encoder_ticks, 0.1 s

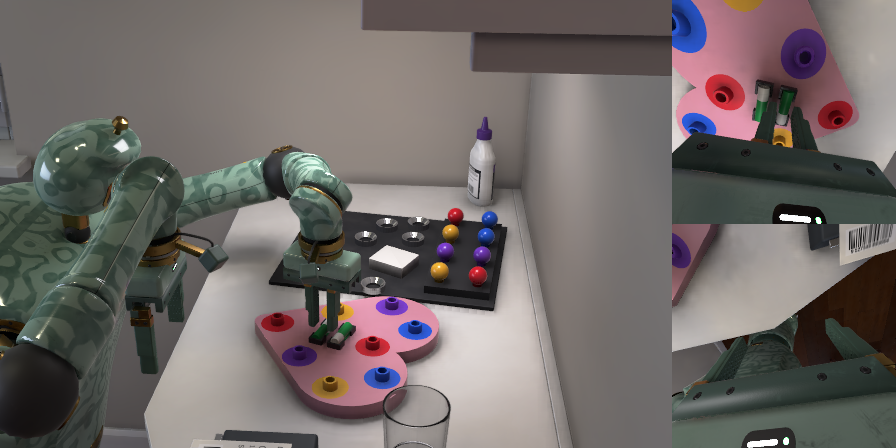R joints 155 48 -81 123 -91 133 -144, 369 -184 160, 0 0 -100, 0 -100 0, 110. L joints 126 18 -80 92 -124 131 -80, 547 50 51, 0 2 -100, -95 31 0, 21. Torso joints 101. Base. Camera 713 -1133 808, -11 89 -44, 99 12 -1
3814,2591,1128,3449,1010,3564,404,110,3483,2254,1133,3092,634,3537,1143,21,101,0,0,2048

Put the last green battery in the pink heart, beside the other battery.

3814,2591,1128,3448,1010,3564,404,110,3501,2242,1128,3059,639,3546,1118,21,100,0,0,2048
